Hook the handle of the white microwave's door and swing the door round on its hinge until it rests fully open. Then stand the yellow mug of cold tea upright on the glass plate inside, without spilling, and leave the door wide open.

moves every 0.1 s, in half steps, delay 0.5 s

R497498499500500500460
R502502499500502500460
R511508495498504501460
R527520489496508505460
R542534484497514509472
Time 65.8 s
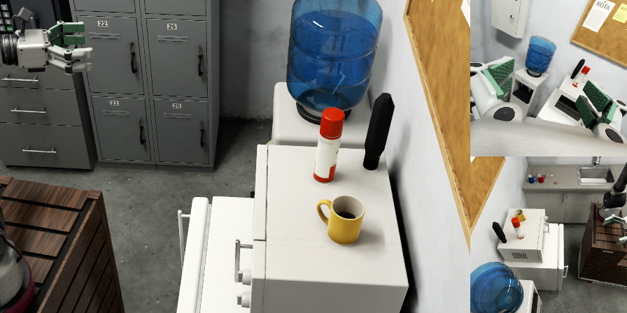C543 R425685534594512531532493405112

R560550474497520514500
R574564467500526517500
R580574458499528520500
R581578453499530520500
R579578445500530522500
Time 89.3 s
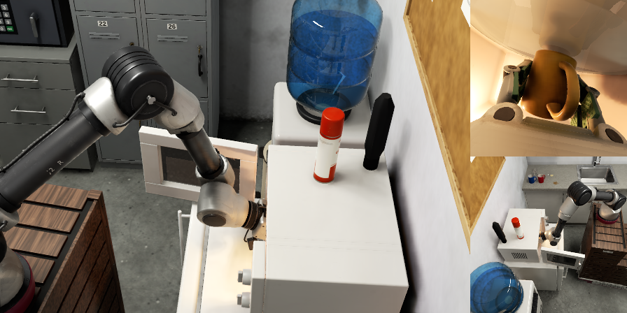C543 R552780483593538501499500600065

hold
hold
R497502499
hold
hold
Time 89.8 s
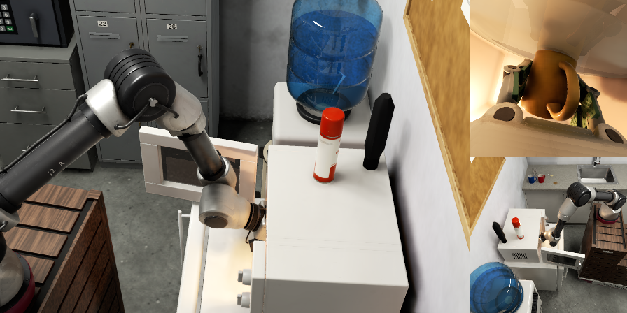C543 R553781483593537501499500600065

hold
hold
R492496498
R480494499
R460490498
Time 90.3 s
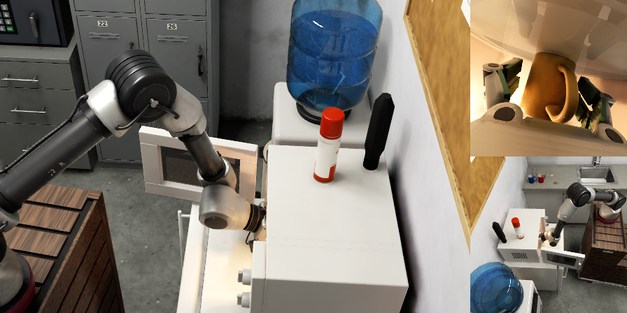C543 R553782483593538501499500600094

R438488498
R418486500
R403482503
R396482503
R392480505
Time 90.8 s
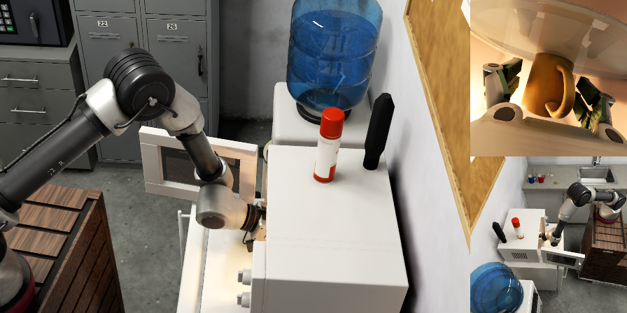C543 R550781483593538501499500600094

R395482505
R405482506
R426486504
R451490502
R472494502
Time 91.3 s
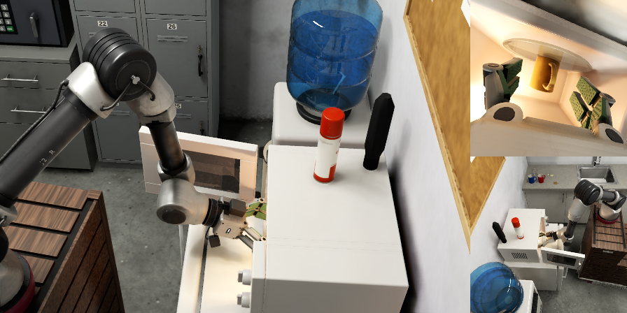C543 R527778484593538501499500600094

R488496501
hold
hold
hold
hold
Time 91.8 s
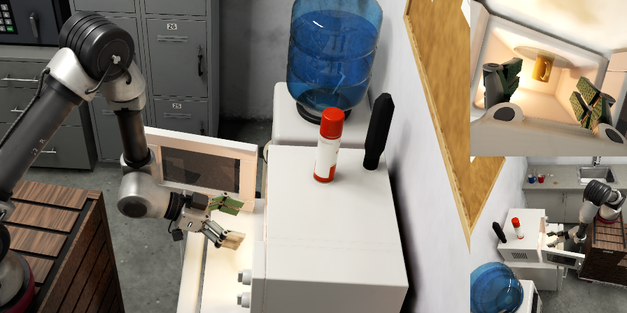C543 R507775486593538501499500600094

hold
hold
hold
hold
hold
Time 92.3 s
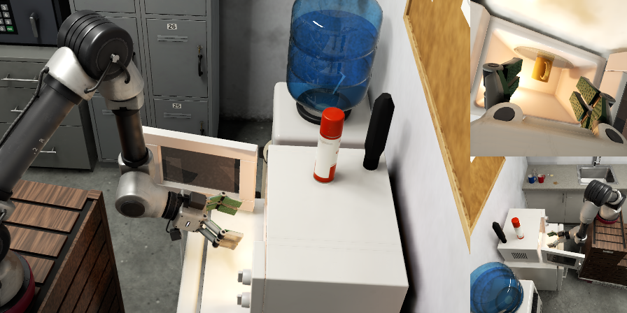C543 R507775486593538501499500600094

hold
hold
hold
hold
hold
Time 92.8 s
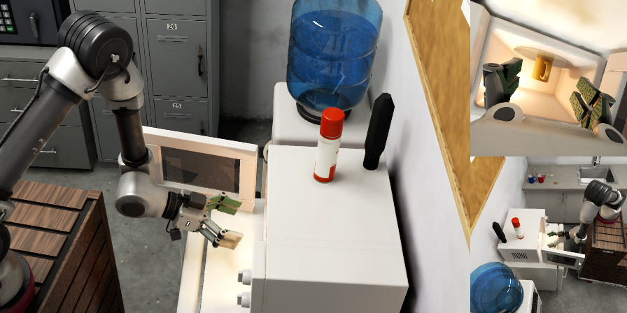C543 R507775486593538501499500600094

done
